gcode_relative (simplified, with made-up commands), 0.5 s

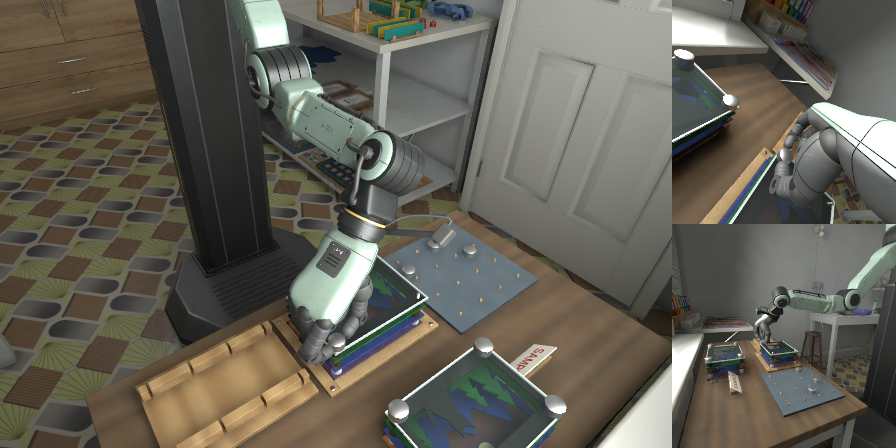R 736 -165 788, 0 0 -100, 23 -97 0, 13, tips 22 34 128, 24 79 131, 8 54 84, -13 50 75. Base. Camera 1057 -388 1304, -65 45 -61, 57 82 1

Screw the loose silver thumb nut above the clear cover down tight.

G91 G1 X0.0 Y0.0 Z0.0 A0.0 B0.0 C0.0 S1.4
M100 (thumb) -10.2 9.4 -1.2
M100 (index) 10.4 -10.3 -1.5
